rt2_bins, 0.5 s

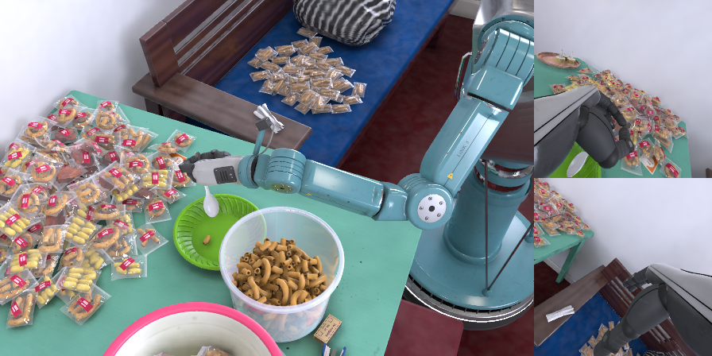R 567 25 281, 0 0 -100, 100 0 0, 96, tips 15 -12 123, 21 106 124, 4 106 125. L 620 510 143, 68 -56 -47, -63 -78 1, 0, tips 16 -36 106, 19 -55 108, 6 -43 70. Camera 160 1269 1085, 25 -61 -75, -93 -38 1

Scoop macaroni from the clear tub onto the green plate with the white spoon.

0 128 128 128 128 128 128 0 128 128 128 128 128 128 128 128 128 110 142 190 130 131 136 254 128 128 128 128 128 128 128 128 128
